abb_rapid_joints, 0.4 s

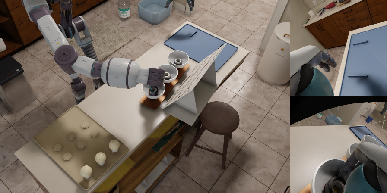R joints 97 8 -74 52 107 -92 -90, 783 92 90, 0 0 -100, -67 74 0, 31, tips 20 22 153, 22 93 154, 9 54 93. L joints 119 119 -95 137 55 -77 66, 383 616 192, 0 0 -100, -71 -71 0, 119, tips 22 22 148, 30 -138 149, 6 -138 150. Torso joints 491. Camera 1558 -551 1267, -50 38 -78, 60 80 0
T_ROB_R: MoveAbsJ [97.1,8.4,-73.6,51.9,107.1,-92.4,-89.5], vmax, fine, tool0;
T_ROB_R: g_MoveTo 30.6;
T_ROB_R: Set_thumb [20.4,22.4,153.2];
T_ROB_R: Set_index [21.6,92.7,154.2];
T_ROB_R: Set_middle [8.9,53.9,92.5];
T_ROB_L: MoveAbsJ [118.7,119.3,-94.9,137.0,55.2,-77.0,65.9], vmax, fine, tool0;
T_ROB_L: g_MoveTo 119.0;
T_ROB_L: Set_thumb [21.8,22.0,147.5];
T_ROB_L: Set_index [30.4,-137.9,148.7];
T_ROB_L: Set_middle [5.7,-138.0,149.7];
Set_torso [491.3];

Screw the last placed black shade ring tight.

T_ROB_R: MoveAbsJ [94.0,20.6,-74.2,74.5,95.6,-65.7,-40.9], vmax, fine, tool0;
T_ROB_R: g_MoveTo 13.1;
T_ROB_R: Set_thumb [22.0,32.3,152.3];
T_ROB_R: Set_index [22.8,81.8,153.6];
T_ROB_R: Set_middle [8.9,53.9,87.0];
T_ROB_L: MoveAbsJ [118.7,119.3,-95.0,136.9,55.2,-76.9,65.8], vmax, fine, tool0;
T_ROB_L: Set_thumb [21.3,22.5,147.1];
